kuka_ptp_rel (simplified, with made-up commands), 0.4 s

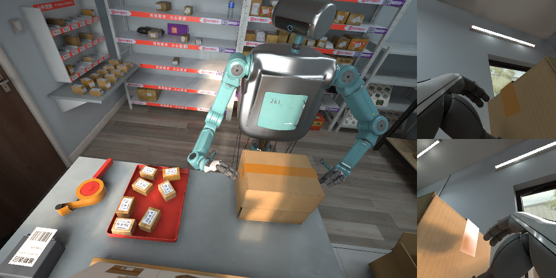R joints -1 14 10 78 134 -68 -86, 425 -210 162, 43 88 -20, 47 -3 88, 70, tips 15 4 124, 22 89 125, 4 89 125. L joints 21 51 -69 88 45 58 27, 412 158 161, 49 -85 -20, -47 -6 -88, 70, tips 15 -4 124, 21 -89 126, 4 -89 125. Torso joints 459. Base. Camera 935 -315 797, -75 -2 -66, -9 99 6

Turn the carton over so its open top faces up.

R: PTP_REL {A1 -1.02, A2 -1.86, A3 -0.91, A4 2.30, A5 -1.32, A6 1.72, A7 -0.28}
R: GRIP(69.3)
L: PTP_REL {A1 -0.36, A2 -3.01, A3 0.56, A4 1.24, A5 0.41, A6 -2.96, A7 -3.14}
L: GRIP(70.5)
